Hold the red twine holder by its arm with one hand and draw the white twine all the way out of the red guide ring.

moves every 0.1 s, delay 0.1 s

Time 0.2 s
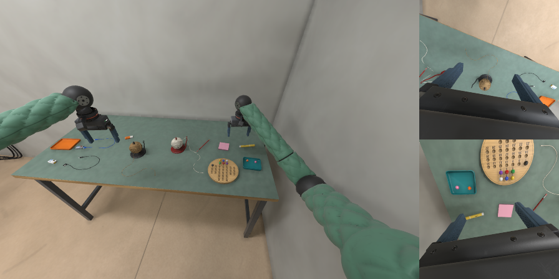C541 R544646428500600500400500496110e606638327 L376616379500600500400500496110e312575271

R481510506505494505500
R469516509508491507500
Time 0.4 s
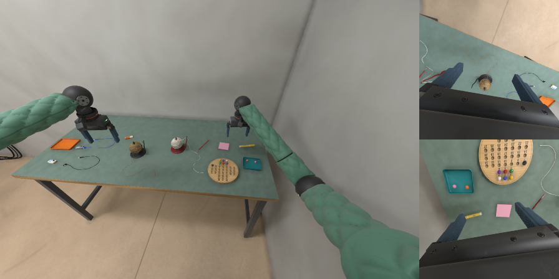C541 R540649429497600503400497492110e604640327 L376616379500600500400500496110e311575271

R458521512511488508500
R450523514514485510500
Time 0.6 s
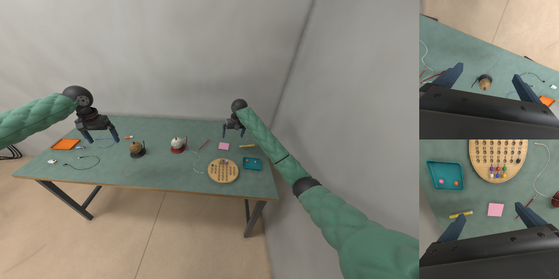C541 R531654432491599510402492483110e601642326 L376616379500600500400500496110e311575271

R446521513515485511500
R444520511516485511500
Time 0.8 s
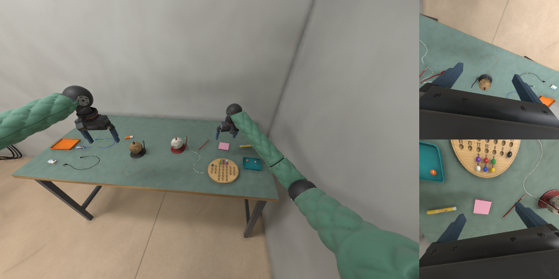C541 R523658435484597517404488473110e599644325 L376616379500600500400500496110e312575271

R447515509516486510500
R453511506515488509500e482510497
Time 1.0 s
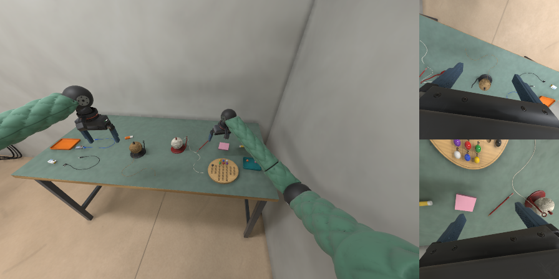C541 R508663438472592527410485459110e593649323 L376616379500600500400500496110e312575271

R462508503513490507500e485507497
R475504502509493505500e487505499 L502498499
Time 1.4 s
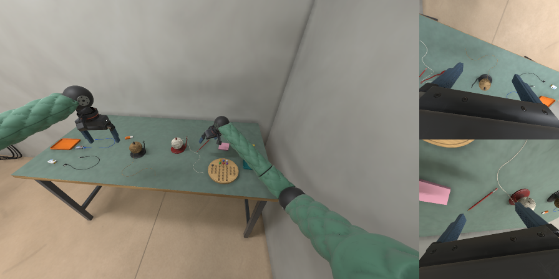C541 R496666439462585536416485447110e590652321 L376616379500600500400500496110e312575271

hold
hold
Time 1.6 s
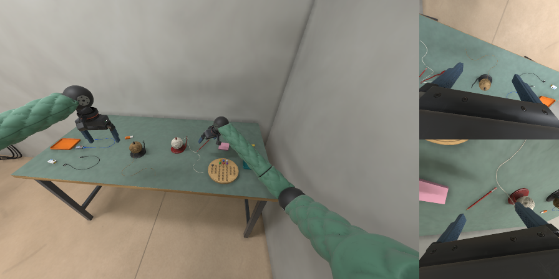C541 R495666439462585536416485447110e589652321 L376616379500600500400500496110e312575271

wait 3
R502497498
hold
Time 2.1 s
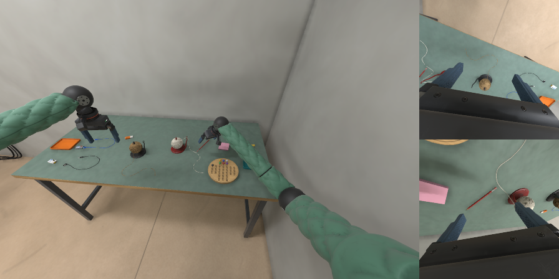C541 R495666439462585536416485447110e590652321 L376616379500600500400500496110e312575271

hold
R501499499500500500491 L502498499500500500488
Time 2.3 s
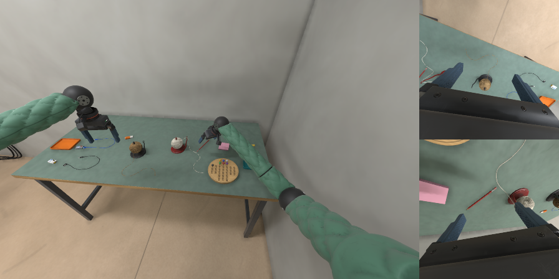C541 R496665439462585536416485447110e590652321 L376616379500600500400500496110e312575271

R498500500501499501500 L506502504500498501500
R495501501502498502483 L511507510499495502477
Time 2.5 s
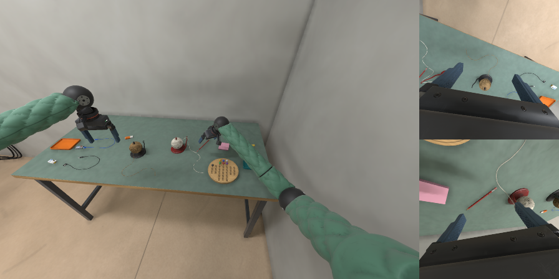C541 R495665439462585536416485447106e590652321 L377616380500600500400500496110e312575271

R490504503503496502500 L520514519498491502500
R486506504505495503493 L527518526497488503467
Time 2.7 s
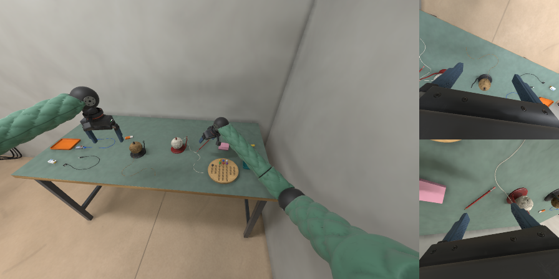C541 R493667441459583537418485444093e589653321 L381620385498600498401498489110e316579279

R485506504506495504500 L531521531497487503500
R485505503506495504493 L535521533497486503470
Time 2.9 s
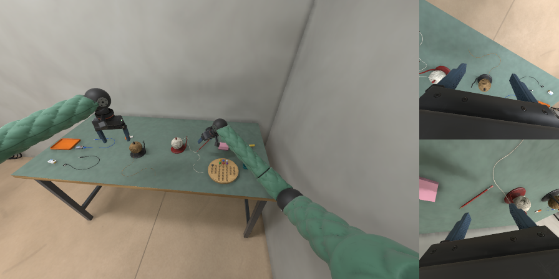C541 R489669441456581539421485440086e587654320 L388625391496600495402495479077e321583288

R486503502506495504500 L536519532497486504500
R486503501506495504492 L536518532497487504490e538516550
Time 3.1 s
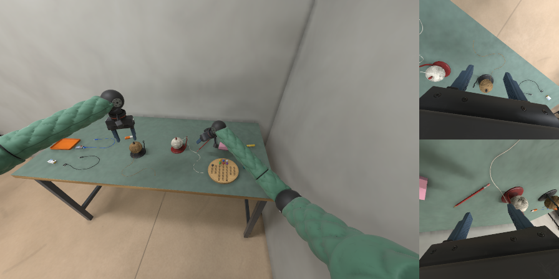C541 R487670442453578540423486438079e586654319 L393629397495600492405493471067e324585293

R487503501505495504500 L536518532497488503500
R487504500505495504493 L537518533497487503490
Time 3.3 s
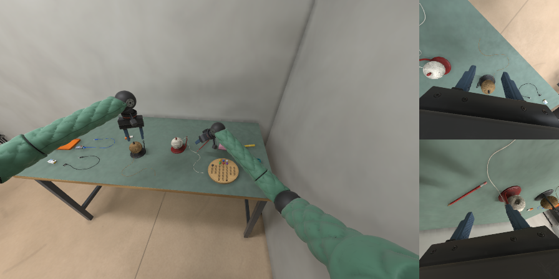C541 R483671442449575542426486434071e585655319 L401633404493599489408490462057e332589303

R488504500506495503500 L536518533498487503500
R488504500506495503493 L538518533498488503490e547510544
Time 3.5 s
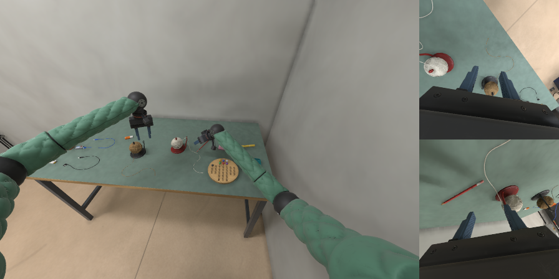C541 R480672442446572542429487431064e584656318 L409638411492599486413486453047e340592312

R488503500505495504500 L537518533498488504500e546497544
R489503500505495504493 L536517533498488504491e548496542
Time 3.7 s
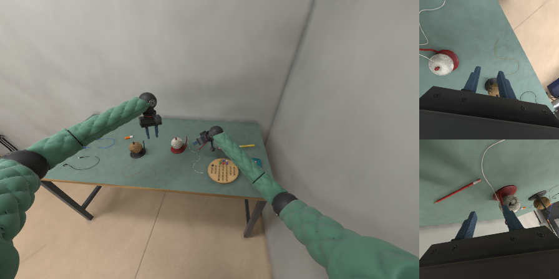C541 R476674443441568543433488427057e582657317 L419644421491598482419482444037e354593325

R490503500506495503500 L536516532498487503500e553504539
R490503499506495504500 L537518531497487503500e558508536
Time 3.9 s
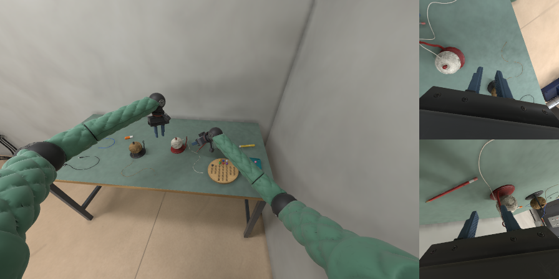C541 R474675443438565543436490424050e581658316 L427648428490597479426479436028e363593332

R488503499505495504500 L536519532497487503500
R488505499505494504500 L537521532498486503500
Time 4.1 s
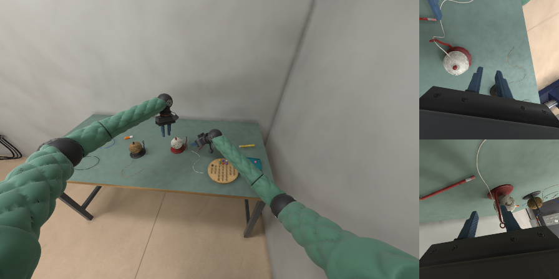C541 R472676443435562544439491422050e580658316 L432651434490597476431476432028e369594336

R488505500506494504500 L536522531498485504500
R489506499507494504500 L535523530497485504500
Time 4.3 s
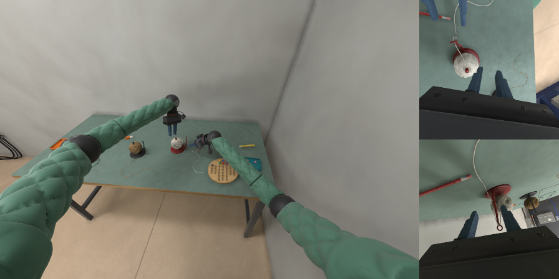C541 R468678443431558543444493418050e578659315 L442657443491595471442472423028e389596345

R491505499506495504500 L528519524498488503500
R493504499504496503500 L522516517498490503500
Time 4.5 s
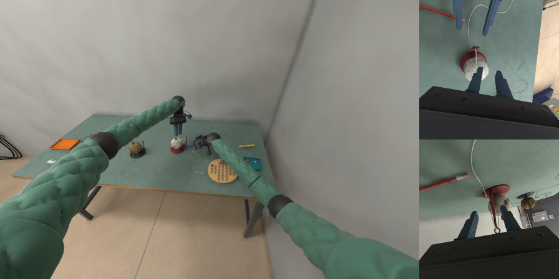C541 R466679443428555543446495416050e578659315 L447661447492595468449469420028e395596347

R495501499503498502500 L512509509499494502500
R498500498 L505503503501497500500
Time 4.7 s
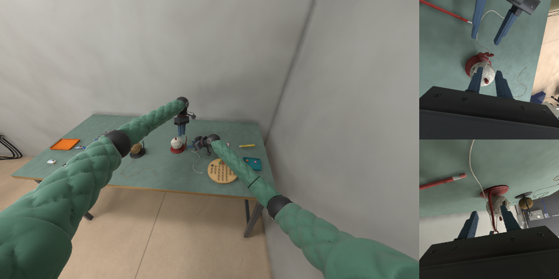C541 R464680443426552542449497414050e576660314 L452665451492594466456466417028e409596351

L500499499501499500500
R499498499500499500500
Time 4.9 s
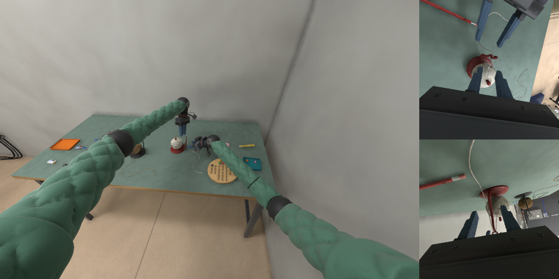C541 R464680443426551543449497414050e576660314 L452665451492594466457467416028e409596351

hold
R500498499500500500500 L501499499
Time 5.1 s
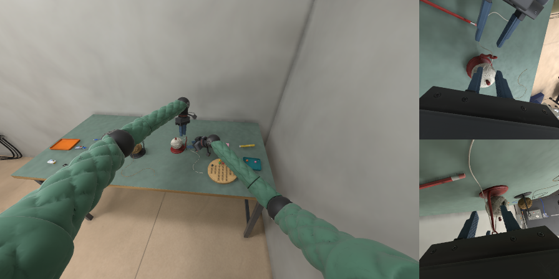C541 R464680443425551542449497414050e576660315 L452665451492594466456466417028e410596351

hold
hold
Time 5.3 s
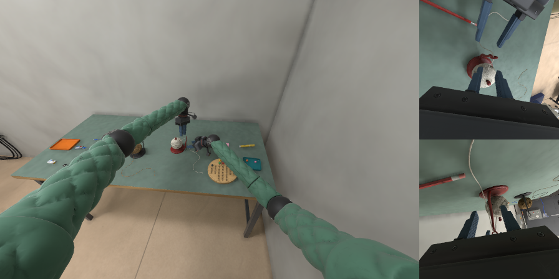C541 R464680443425551542449497414050e576660314 L452665451492594466456466417028e410596351

hold
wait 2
R499498498
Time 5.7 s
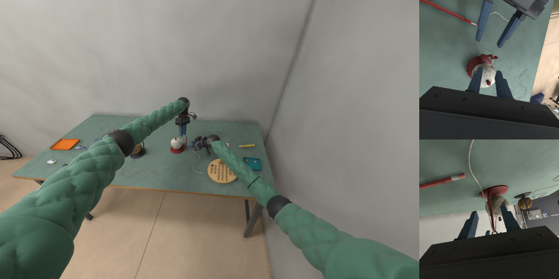C541 R464680443425551542449497414050e576660314 L452665451492594466456466416028e410596351

hold
hold
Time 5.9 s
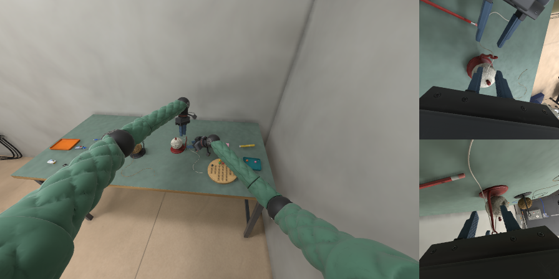C541 R464680443425551542449497414050e576660314 L452665451492594466456466416028e410596351

L500498498
hold
R498499500500500500487 L500501497
R493502503 L499507494
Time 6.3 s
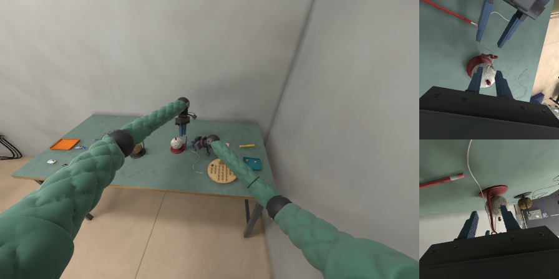C541 R464680443425551542449497414050e576660314 L452665451492594466456466417028e410596351

R487505506500499500484 L497513492500499500500
R483508507 L496517490
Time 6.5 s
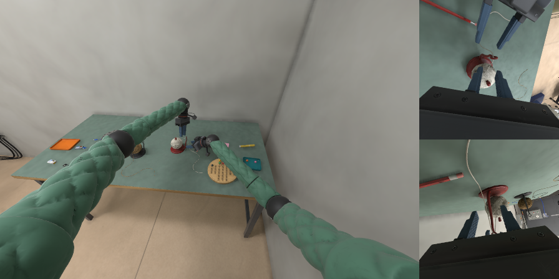C541 R462681444425551542449497414049e574660315 L451667451492594467456466416028e409597351

R483508508 L497519490e511508499
R485508507 L498518491e513507500
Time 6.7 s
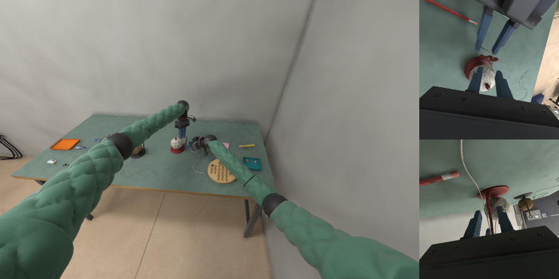C541 R458684446425552541450496413034e569658318 L450672449492594466457466416028e407601349

R489506505500500499490 L500514492e515505500
R493503503 L500511493
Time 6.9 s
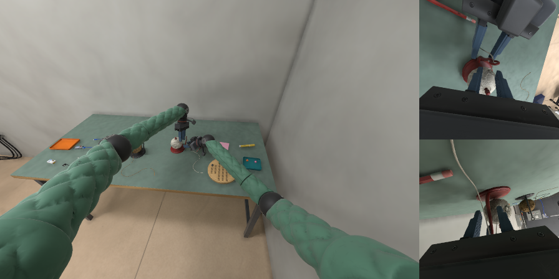C541 R455685448425552541450496413034e567658318 L450675447492594466457467416028e406601349

R497500501 L500507495
hold
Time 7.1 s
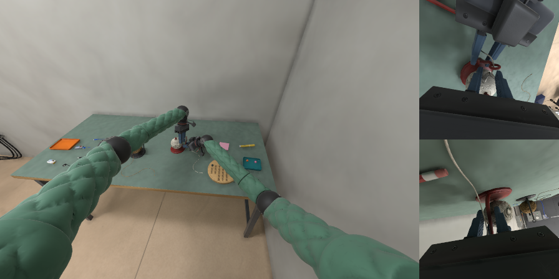C541 R453686449425552541450497413024e565657319 L450678446492594466457466416028e406603348

hold
R501497499500500500476
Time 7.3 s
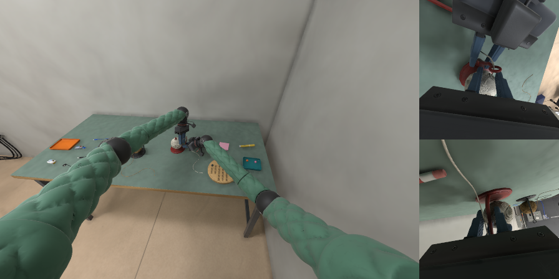C541 R453687449425552541450497413024e564657319 L450679446492594466457466416028e406603348

hold
hold
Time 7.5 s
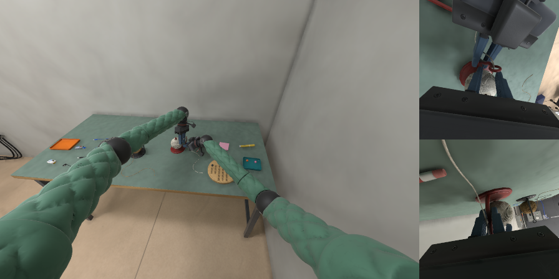C541 R453687449425552541450497413007e564657320 L450679446492594466457466416028e406603348

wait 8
R502497499
hold
hold
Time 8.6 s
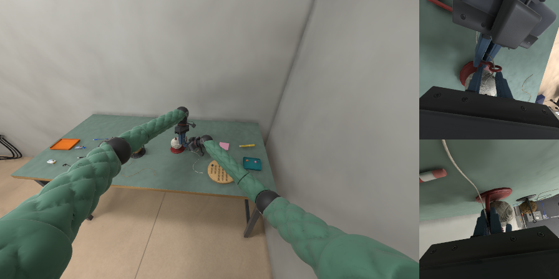C541 R453687449425552541450497413007e564657319 L450679446492594466457466416028e406603348

L500497494
L498496489501500499500
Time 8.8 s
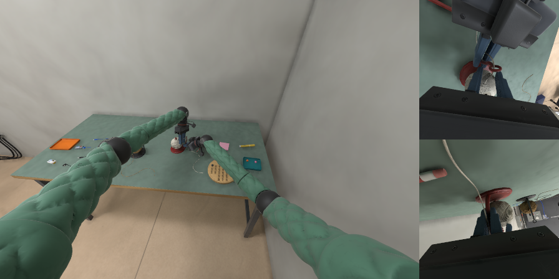C541 R453687449425552541450497413007e564657319 L450679445492594466457466416028e405603347

L496496484
L496495481500500500503
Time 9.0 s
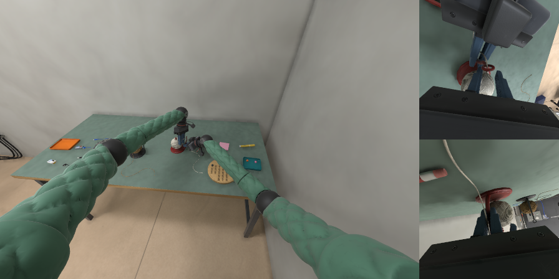C541 R453687449425552541450497413007e564657319 L449679443493594467457468416028e402604346

R501498499 L496495480
L497495480499500500508
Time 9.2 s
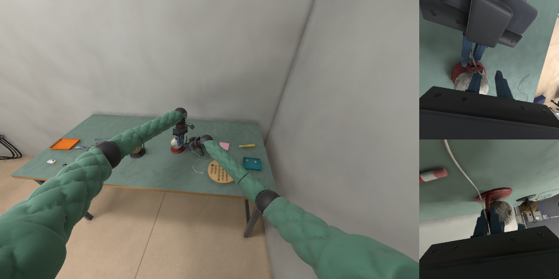C541 R454687449425552541450497413007e565657320 L448678438493594467457467416030e394606343

L497494479
L496494479500501500506
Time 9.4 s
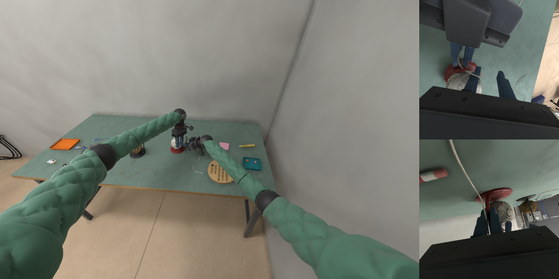C541 R453687449425552541450497413007e565657320 L447677434493594467457467416036e390607341

L496495478
L497494477500500500506
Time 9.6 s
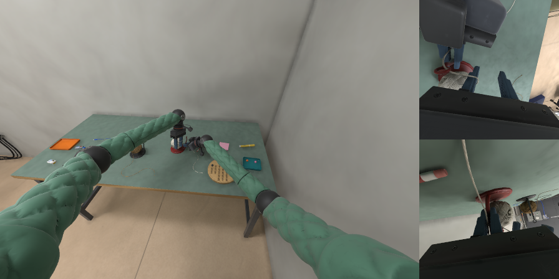C541 R453687449425552541450497413007e565657320 L446676429492594467456467416042e385608338

L498493475e489502494
L499492474499500499508e488501493
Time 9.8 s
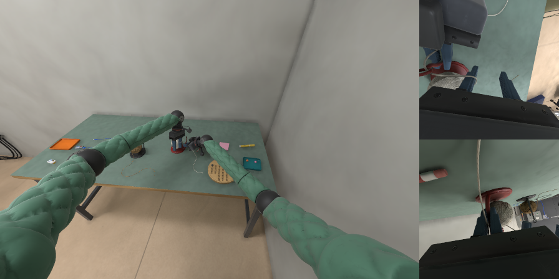C541 R453687449425552541450497413007e565657320 L445675424492594468456468416048e380608336

L499492473
L499493473499500500509
